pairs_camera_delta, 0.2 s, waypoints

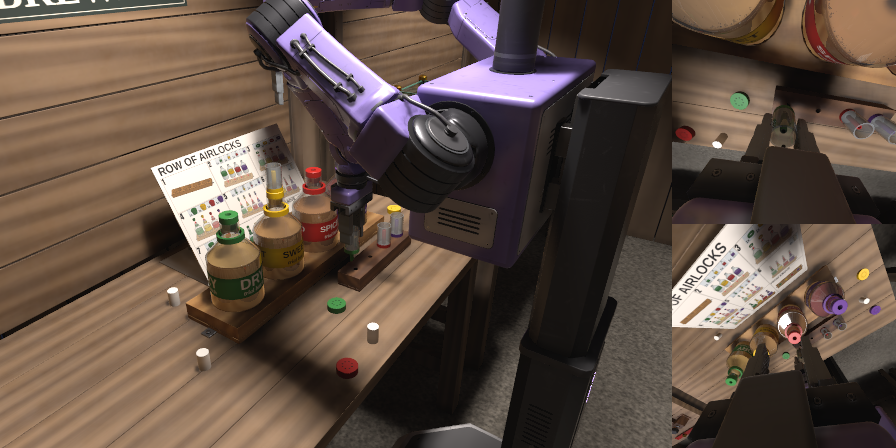R -105 -293 1157, 1 89 46, 89 -23 41, 47. L 35 23 1119, 1 88 47, 57 -39 73, 34. Base. Camera 671, -1 -89 -46

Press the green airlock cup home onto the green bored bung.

R: position x=+0 y=+0 z=+0 rotation rx=+0.1 ry=+0.6 rz=+0.3 | L: position x=-40 y=-38 z=-39 rotation rx=-0.2 ry=-0.3 rz=+0.1 grip=-34 | base forward=+0 left=+0 turn_left=+0.0
